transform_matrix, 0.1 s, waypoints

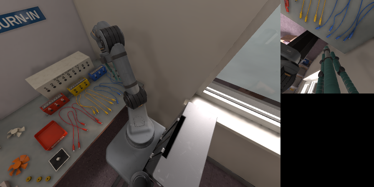R 417 -224 183, -42 11 -90, 87 -24 -43, 24. Base. Camera -19 110 724, 33 -47 -82, -82 -58 0
matrix: 0.259 0.870 -0.420 0.417 0.966 -0.235 0.108 -0.224 -0.005 -0.434 -0.901 0.183; gripper: 0.024
base: 0.000 0.000 0.000

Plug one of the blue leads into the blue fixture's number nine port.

matrix: 0.268 0.871 -0.411 0.424 0.964 -0.243 0.111 -0.218 -0.003 -0.426 -0.905 0.155
